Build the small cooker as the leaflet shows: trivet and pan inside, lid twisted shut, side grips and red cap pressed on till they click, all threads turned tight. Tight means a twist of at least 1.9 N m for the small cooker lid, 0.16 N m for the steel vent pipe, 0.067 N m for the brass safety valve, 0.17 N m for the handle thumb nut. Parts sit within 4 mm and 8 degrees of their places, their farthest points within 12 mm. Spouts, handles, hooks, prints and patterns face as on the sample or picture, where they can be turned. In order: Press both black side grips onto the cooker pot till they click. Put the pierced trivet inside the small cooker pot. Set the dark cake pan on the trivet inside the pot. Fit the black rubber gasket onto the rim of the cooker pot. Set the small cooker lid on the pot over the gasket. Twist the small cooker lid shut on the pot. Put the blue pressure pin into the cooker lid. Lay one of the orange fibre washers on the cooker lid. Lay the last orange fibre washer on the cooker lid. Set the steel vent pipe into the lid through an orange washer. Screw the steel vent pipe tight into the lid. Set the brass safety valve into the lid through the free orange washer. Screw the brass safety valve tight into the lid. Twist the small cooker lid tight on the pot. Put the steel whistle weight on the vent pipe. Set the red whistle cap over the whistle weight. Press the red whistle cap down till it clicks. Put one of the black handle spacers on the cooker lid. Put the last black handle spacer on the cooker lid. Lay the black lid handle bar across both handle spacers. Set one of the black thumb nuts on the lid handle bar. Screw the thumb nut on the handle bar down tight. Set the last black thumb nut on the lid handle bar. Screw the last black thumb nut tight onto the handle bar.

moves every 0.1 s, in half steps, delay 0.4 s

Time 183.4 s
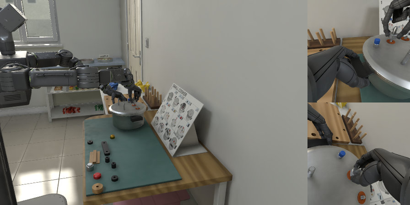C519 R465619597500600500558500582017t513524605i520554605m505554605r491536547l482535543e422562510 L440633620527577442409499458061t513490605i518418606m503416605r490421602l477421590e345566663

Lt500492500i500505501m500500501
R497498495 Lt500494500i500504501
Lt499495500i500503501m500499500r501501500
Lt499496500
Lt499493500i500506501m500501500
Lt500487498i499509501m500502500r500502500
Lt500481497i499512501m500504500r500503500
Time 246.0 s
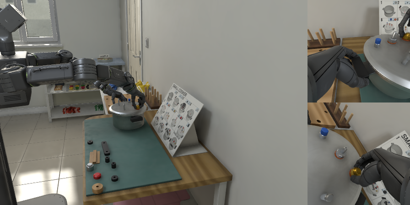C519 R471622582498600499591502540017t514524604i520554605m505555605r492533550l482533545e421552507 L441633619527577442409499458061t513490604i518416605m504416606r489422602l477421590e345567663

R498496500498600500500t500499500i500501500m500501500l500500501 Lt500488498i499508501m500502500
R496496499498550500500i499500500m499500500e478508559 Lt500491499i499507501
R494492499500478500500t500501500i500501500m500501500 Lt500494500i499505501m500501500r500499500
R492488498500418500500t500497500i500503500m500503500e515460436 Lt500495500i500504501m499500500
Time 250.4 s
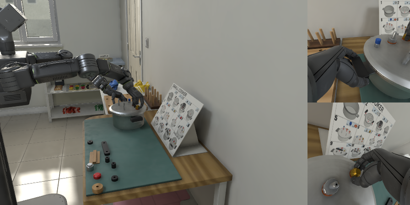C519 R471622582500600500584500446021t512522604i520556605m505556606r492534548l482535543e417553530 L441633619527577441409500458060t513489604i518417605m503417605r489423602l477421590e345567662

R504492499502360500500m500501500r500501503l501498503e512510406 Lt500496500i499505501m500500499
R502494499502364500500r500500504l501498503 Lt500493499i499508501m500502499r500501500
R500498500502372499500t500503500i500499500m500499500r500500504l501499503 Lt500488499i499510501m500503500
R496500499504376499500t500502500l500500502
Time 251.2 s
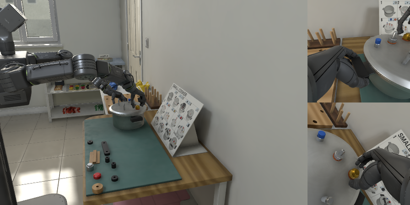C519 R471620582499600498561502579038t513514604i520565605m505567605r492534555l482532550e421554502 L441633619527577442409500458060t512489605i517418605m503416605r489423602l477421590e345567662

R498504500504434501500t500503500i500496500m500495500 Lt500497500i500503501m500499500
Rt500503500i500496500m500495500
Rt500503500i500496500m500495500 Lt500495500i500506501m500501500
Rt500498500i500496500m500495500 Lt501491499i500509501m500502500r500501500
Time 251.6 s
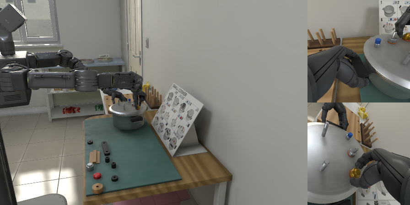C519 R471622582500600499498501600028t513519604i520560605m505561605r492534556l482532550e421568507 L441633619527577442409500458061t512490605i517417605m504416605r489422602l477421590e345567662

R497498497i500496500m500495500 Lt501489499i500510501m500503500
R497498497500504500500i500498500m500501500 Li500508501
R495498497500530500500t500507499i499498499m500498499r500500499l500501499 Lt500492499i500506501m500501500
R492498498500562498500t501515497i499495498m499494497r500500497l501500498 Lt500494499i499505501
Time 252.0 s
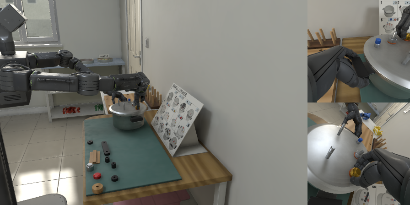C519 R471622582500600500485500599021t513521604i520555605m505555605r492534556l482532550e421570512 L441633619527577442409500458060t513490605i518417605m504416605r489422602l477421590e345567662

R492498498500586498500t502520494i499492497m499491496l501500498 Lt500496500i499504501m500500501r500499500
R496496499502596499500t502517495r500500497l501500498 Li500503501m500499500
R500496500502600500500t502517495i499490497m500490496l500500498e499434479 Lt500497500
R502496500502602500500r500500498l500500498 Lt500496500i500506501m500501500
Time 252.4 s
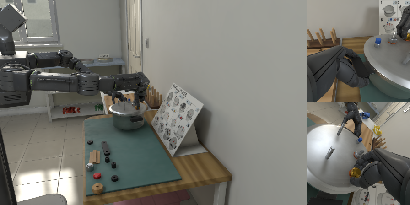C519 R471622582500600499499501600019t512522604i520554605m505554605r492534555l482533549e421569507 L441633619527577442409499458060t513490604i518417605m504416605r489423602l477421590e345567662

R500494500502602499500m500491497r500500498l500500498 Lt500491499i500509501m500502500r500501500
R499496498502602499500r500500498 Lt500490499m500503500
R499496498502602499500r500500498l500501498
R496496499502602499500 Lt500492499i500506501m500501500
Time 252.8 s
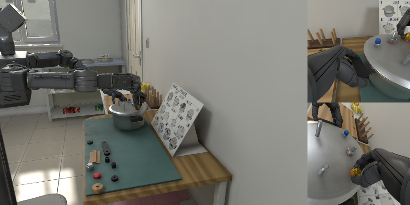C519 R471622582500600499547501588017t512523604i520554605m505553605r492534552l483533547e422559500 L441633619527577442409500458061t513490605i518416605m504415605r489422602l477421590e345567663

R494496499500604498500r500501498l500501498 Lt500494499i500505501r500499500
R494498499500604498500e493498576 Lt500496500i500504501m500500501
R492498500500604498500 Lt500496500i500503501
R492498500500602498500t502514496i498492498m500493497 Lt500497500m500499500
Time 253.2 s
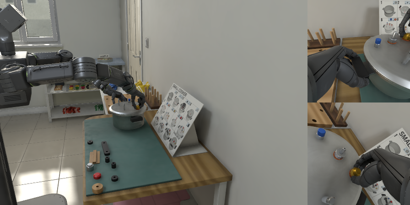C519 R471622581499600499588501548017t512523604i521554605m505553605r492533550l482533545e421552506 L441633619527577442409499458060t513489605i518417605m504416605r489423602l477421590e345567663

R494498499500602500500t501505499i499497499m500497499 Lt500495500i499505501m500501500
R496500499500600500500t500499500i500500499m500501500e474526603 Lt500491499i499508501m500502500r500501500
R498498500500572500500t500499500i500501500m500501500 Lt501487498i500510501m500503500
R496496499500534500500t500501500i500499500
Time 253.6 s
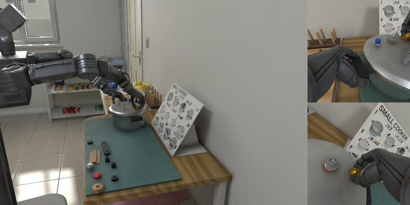C519 R471622581500600500599500490017t512523604i521554605m505553605r492534548l482534543e420552519 L441633619527577442409500458061t513490604i518417605m504416606r489422602l477421590e345567662

R494492499500472500500t500501500i500501500e503480486 Lt501489499i500507501
R492488498500416500500t500497500i500503500m500503500e515460434 Lt500492500i499506501m500501500
R495488497500380500500t500490500i500510500m500511500r500500503l500499502e521460402 Lt500494500i499505501r500499500
R499490498500364502500i500510500m500513499l500499504e520478390 Lt500496500i500504501m500499500
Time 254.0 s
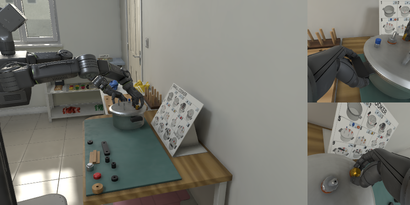C519 R471622582500600500582500443021t512521604i520555605m505555605r492534548l482534543e416554531 L441633619527577442409500458059t513489604i518418605m504417606r489423602l477421590e345567662

R503492497500360502500t500495500i500506500m500507499e516496395 Lt500497500i500503501
R506492499502358500500i499502500m500501500r500500504e512514404
R504494499502364499500l500500501e510530422 Lt500494499i500507501m500501500
R500498498504370499500t500503500i500499500r499500504l500500503 Lt500489499i500510502m500503500r500501500
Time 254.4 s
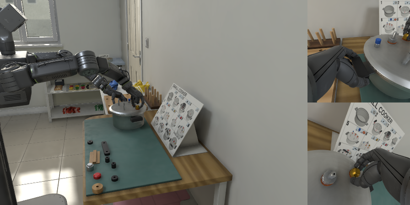C519 R471621582500600500599500484034t512516604i521562605m505563606r492534550l482533544e419548517 L441633619527577442409500458060t513489605i517417605m504416605r489422602l477421590e345567662

R496500499504376499500t501502500 Lt500486498i500512501m500504500
R492506500504378499500t501507499i500497500m500497499r499500500l500500501e506602483 Lt500487498i499511501e505502497
R492508498504378499500t500504500i500496500m500496500r500499500l500500501 Lt500489499i499508501m500502500
R499508496504380501500t500504500i500495500m500495500 Lt500492499i500506501m500501500
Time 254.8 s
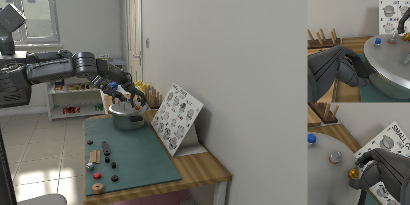C519 R471620582499600498580502560040t512513604i520566605m505566605r492534554l482533548e421551503 L441633619527577442409500458060t513490604i518417605m504416605r489422602l477421590e345567662

R501504496504398501500t500503500i500495500m500496500 Lt500495500i500505501r500499500
R498504500504434501500t500503500i500495500m500495500 Lt500496500i500504501m499500500
Rt500503500i500495500m500496500r500501500 Lt500497500i500503501m500499500
Rt500503500i500496500m500496500
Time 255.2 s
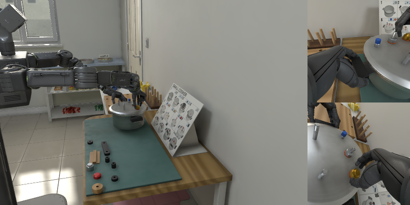C519 R471621581500600498513502599030t513519604i520561605m505562605r491533555l482533550e422566504 L441633619527577442409500458060t512489604i517417605m504416605r489423602l477421590e345567663

Rt500498500i500495500m500496500 Lt500495500i500505501m500501500
Ri500495500m500496500 Lt501491499i500509501m500502500r501501500
Ri499500500m500495500 Lt501488498i500510501m500503500
R497498497t500503500i499498500m500499500
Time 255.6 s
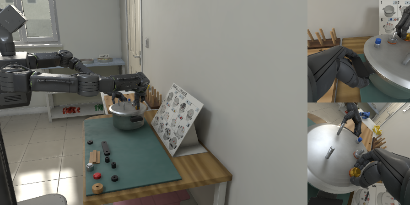C519 R471622582500600500485500599023t513521604i520556605m505557605r491534555l482533550e421570511 L441633619527577442409500458061t512490605i517417605m503416605r489422602l477421590e345567663

R497498497500516500500t500509499i499496499m500498499r500500499l501500498 Lt500491499i499506501m500502500
R494498499500546500500t500510498i499494498m500497498r500500497 Lt500494500i499505501m500501500
R492498498500576498500t501510498i499494498m500495498e504466431 Lt500495500i500504501m500500501
R495496497500592498500t501511497i499493498m500494498r500500498l501500498e502450437 Lt500496500i500504501r500499500
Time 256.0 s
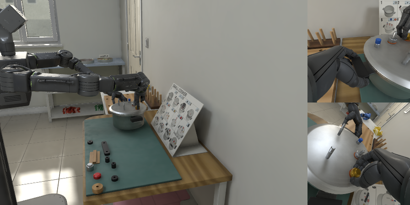C519 R471622582500600500485500599021t513520604i520554606m505554606r491534555l482533550e421570511 L441633619527577442409500458059t513489604i518418605m503416605r490422602l477421590e345567663

R499496498502598499500t502513497i499493498r500500498 Lt500497500i500503501
R500496498504600499500t502514496i499491497m499492497r500500498l500500498 Lt500496500i500506501
R502496499502602499500t502516495i499490497m499491496r500500498l500500498 Lt500492499i500508501m500502499r500501500
R500496498502602499500r500500498e497440532 Lt501487498i499511501m500503499r500502500
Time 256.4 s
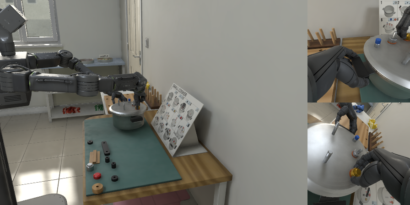C519 R471622582500600498513501599018t512522604i520553605m505554605r491534553l482533548e422566502 L441633619527577442409499458061t513490604i518417605m503416606r490422602l477421590e345567663

R500496498502602500500r500500498l500500498 Lt501486498m500503500
R499496498502604499500r500501498 Lt500489499i500507501m500502500r500501500
R497496497502604499500e495482565 Lt500492499i500506501m500501500r500499500
R495496497500604498500 Lt500495500i500505501
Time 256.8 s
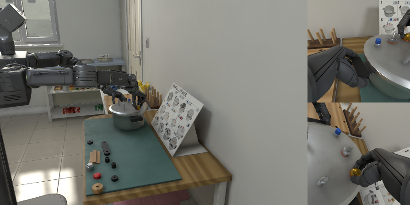C519 R471622582500600499565501576017t513523604i521553605m505554605r492534551l482533546e421555501 L441633619527577442409499458060t513489604i518417605m503416605r490422602l477421590e345567662

R494498499500602498500r500501499l500501499 Lt500496500i500504501m500500501
R492498498500602498500 Lt500497500i500503501m500499500
R494498499500602498500t500509497i499494498m500495498e485522593
R496498499500602500500t500501500i500499500m500499500r500499501l500499501 Lt500495500i499506501m500501500
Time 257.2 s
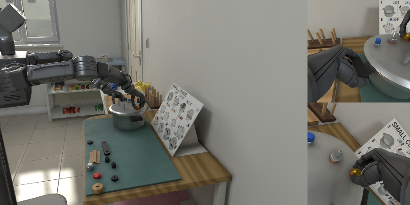C519 R471622582499600500596501526017t514523604i521553605m505554605r492535549l482533544e421551511 L441633619527577442409499458060t513489604i518417605m503416605r490423602l477421590e345567662

R496498499500586500500t500499500i500501500m500501500e474518595 Lt500491499i499509501m500502500
R496496499500554500500t500499500i500502500m500502500 Lt500490499m500503500
R496494499500504500500t500501500i499500500m500500499
R494490499500442500500t500499500i500501500m500500499 Lt500491499i500506501m500502500
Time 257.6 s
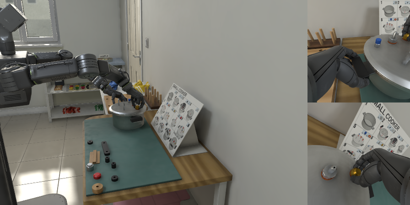C519 R471622581500600500595500468018t513523604i521553605m505554605r492535548l482534543e418553524 L441633619527577442409499458061t513490604i518417605m503415605r490422602l477421590e345567663

R493488496500396500500t500494500i500507500m500505500r500500501l501500501e520462412 Lt500494499i500505501m500501500
R497488497500370500500t500490500i500514499m500511500r500500503l501500503e521468392 Lt500495500i500504501m500500501
R500492498500360500500t500492500i499510499r500500503e517482393 Lt500497500m500499500
R504492499500358500500t500496500m500505500r500500503l500499502e513502400 Li500504501
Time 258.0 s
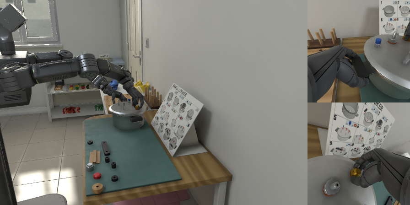C519 R471622582500600500587500450021t513522604i521555606m505556605r492534549l482533544e417552528 L441633619527577441409500458060t513489604i518417605m503416605r490422602l477421590e345567662

R504494499502360500500i499500500r500500503l500500501e511520416 Lt500496500i499506501m500501500
R502496499502368500500r500500502l500500501 Lt500493499i499508501m500502500
R498498500504374499500t500503500i500497500m500497500r500500502l500500502 Lt501490499i499509501m500503500
R494502501504376499500t500505500i500499500m500498500l500500502
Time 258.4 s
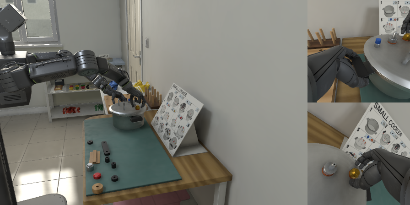C519 R471620582500600499599501515040t513513604i520566605m505566605r492534552l482533547e420548511 L441633619527577442409500458061t513490604i518416605m503415606r490422602l477421590e345567662

R490506500504376499500t500502500i500499500e505604497 Lt500492499i500506501m500502500e505502497
R495508497504378499500t500504500i500496500m500496500 Lt500494500i500505501m500501500
R501508494504386501500t499504500 Lt500496500i500504501m500501500
R501504496506416501500i500496500m500496500 Lt500497500m500499500
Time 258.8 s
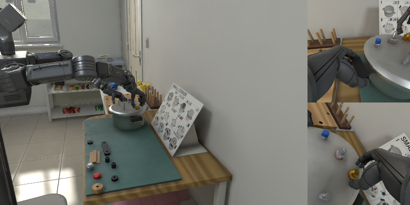C519 R471620582499600498561502579038t513514604i520565605m505565605r492534555l482532549e421556501 L441633619527577442409500458060t513489604i517417605m503416605r490422602l477421590e345567662

Rt500504500i500496500m500496500 Li500503501
Ri500496500m500496500 Li500505501m500501500
Rt500503500i500496500m500496500 Lt500493499i500507501
Rt500504500i500496500m500496500 Lt501490499i499509501m500502500
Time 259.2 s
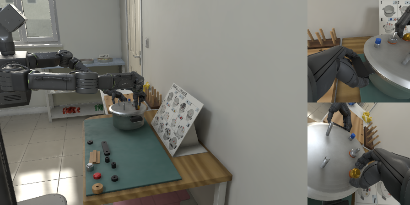C519 R471622581500600498498502600030t513518604i520561605m505561605r492534555l482532550e421569509 L441633619527577442409500458061t512490605i517417605m503416605r490422602l477421590e345567663

Rt500504500i500496500m500496500 Lm500502500
Rt500499500i500496500m500498500 Lt500492499i500506501
R496498499499514498500t500504499i500499500 Lt500495500i500505501m500501500
R494500501498546500500t501512497i499497499m500496498r500500499l500501499 Lt500496500i500504501
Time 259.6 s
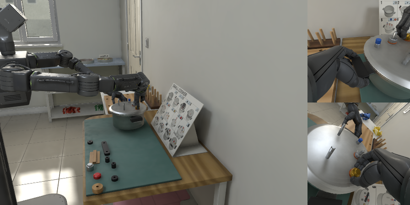C519 R471622581499600500485500599022t513521604i520556605m505556605r492534555l482532550e421570511 L441633619527577442409500458060t512489604i518417605m503416605r490422602l477421590e345567663

R494498499500574500500t502520494i499494498m500493497r500500497l501500498e503468435 Lt500497500i500503501m500499500
R494498499502592500500t502520494i499492498m500492497l501500498 Lt500497500
R498496500502598499500t503520494i499492498m500491497r500500498l501500498 Lt500496500i500506501
R500496500502602499500i498491497m500490496r500500498l501500498 Lt501493499i500508501m500502500r500501500
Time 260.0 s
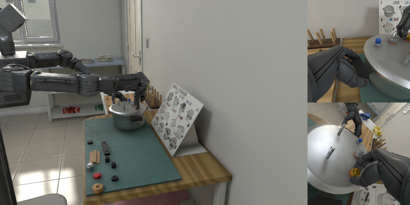C519 R471622582500600500489500599020t512522605i520554605m505555605r492534555l482533550e421570508 L441633619527577442409500458060t513490604i518417605m503416605r490422602l477421590e345567663

R502496500502602500500r500500498l500500498 Lt501491499i500509501m500503500
R502496500502602500500t505513496i498494498m500493497r500500498l500500498
R500496500502602499500m499494498r500500498l500500498e496456544 Lt500493499i499506501r500499500
R496496501502604499500t507516495i499493498r500500498 Lt500495500i499505501m500501500
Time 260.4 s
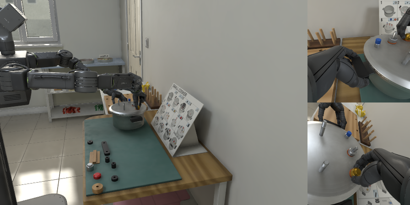C519 R471622581500600499540501592017t511524604i521554605m505554605r492534552l483533547e422560500 L441633619527577442409500458061t512490605i518417605m503415605r489422602l477421590e345567662

R494496501500604498500t508517495i499492498m499494498r499501498l500501499 Lt500496500i500504501m500500501
R493498503500606498500t510519494i498491497m500493497l500501499e493494576 Lt501497500i500503501m500499500
R491498502500594498500t512518494i498490497
R491496504500574498500t514517494i498489496m500495498r500501499l500501499 Lt501495500i500506501m500501500
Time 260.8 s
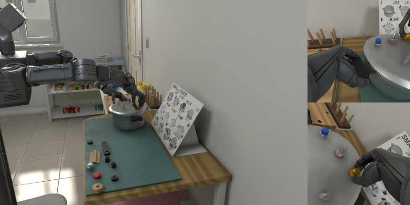C519 R471622581499600500588501548016t508525604i520554605m505553605r492534549l482533545e421552505 L441633619527577442409500458060t512489604i517417605m503416605r489422602l477421590e345567662

R493496504500554500500t513514495i498487496 Lt501491499i500508501m500502500r501501500
R493496504500542500500t507514496i498488497m500495499r500501499
R498498500500498500500 L498498500i500506501
Rt505512496i498487497
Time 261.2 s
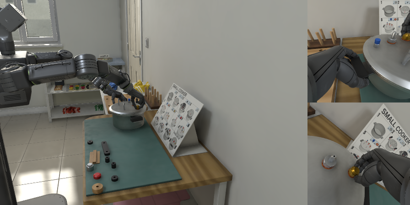C519 R471622581500600500600500496009t507530602i521555605m505549603r491535548l482534543e420551515 L441633620527577442409499458061t512490604i517417605m503416605r489422602l477421590e345567663

Rt505511496i498486496m500497499
hold
Rt504510496i498487496m500496499
Ri497487496 Lt501493500i500504501
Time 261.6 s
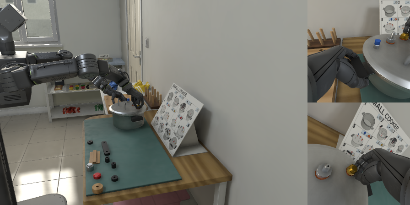C519 R471622581501600500599499486001t510536601i521555606m505545602r491536547l482535543e420552517 L440633620527577442409499458060t512490604i517418605m503417605r489422602l477421590e345567663

R493500503500510502500t504510496i497486496 Lt500495500i500503501m500499500
R491500502500524502500m499496498 Lt500496500r501500500
R491500502500534502500t504511496 Li501503500
R494500501500540502500e491508539 Lt501494500i501505501
R493500503500532502500 Lt501490499i500506501m500501500
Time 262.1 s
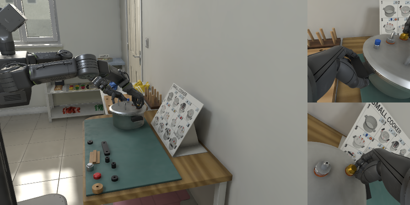C519 R472622580501600500599499489000t510537601i520553606m505545603r491536547l482535543e420552516 L440633620527577442409499458061t512491604i517418605m503417605r489422602l477421590e345567663

Ri498487495m500495498 L497498497
hold
Rt504511496 Lt501492500i500505501r500501500
Ri499488496 Lt501494500i500504501
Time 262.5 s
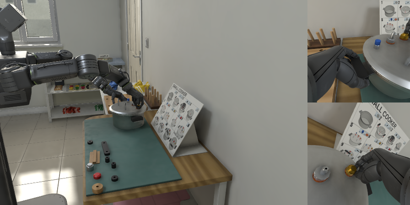C519 R472622580501600500596499472000t510538602i520552606m504545603r491536547l482535543e419552521 L441633620527577442409499458061t512491604i518418605m503416605r489422602l477421590e345567663

Rm500494498 Lt501495500i500503501
R498498500500500500500t502508496 Lt500496500m500499500r501500500
Ri498490496
R496498499m500494497
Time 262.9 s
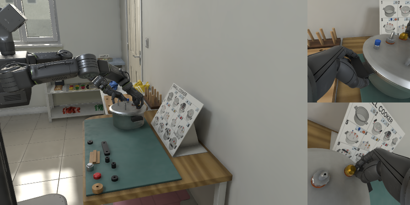C519 R472622580501600500594499466000t512541601i519547605m504545603r491536547l482535543e419553522 L440633620527577442409499458060t512490604i517418605m503417605r489422602l477421590e345567663

hold
Ri499491497
R498498500500500500500
hold
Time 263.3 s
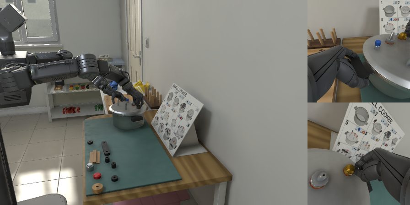C519 R472622580502600500594498466000t513542601i519547605m504542603r491536547l482535543e419553522 L440633620527577442409499458062t512491605i517417605m503416605r489422602l477421590e345567663

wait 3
Rt501504498i499495498m501498499r500500501 Lt501490499i500508501m500502500r501501500
Rt500491502i500505500m501508501r500499503l500500502 Lt501485498i500511501m500503500r501502500
Rt499477503i501514501m501518502r500497505l501498506 Lt501484498i500511501m500503500
Rt499474503i502516501m501518502r500499504l500499504 Lt501486498i500508501
R497500497t499479502i500513500m500513501 Lt501490499i500506501m500501500r501501500
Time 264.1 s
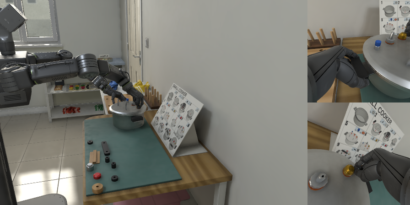C519 R472622580503600500594497467000t514541601i520546605m504542603r492536548l482535543e419553522 L440633620527577442409499458060t512490604i517418605m503417605r489422602l477421590e345567663

Rt500491501i499506500r500500502l500500501 Lt501493499i500505501
Rt500498501r500499502 Lt500495500i500504501m500500501
Ri499500500m500501500r500500502l500500501 Lt500496500
Rt500501500r500500502l500500501 Lt500496500i500503501m500499500r501500500
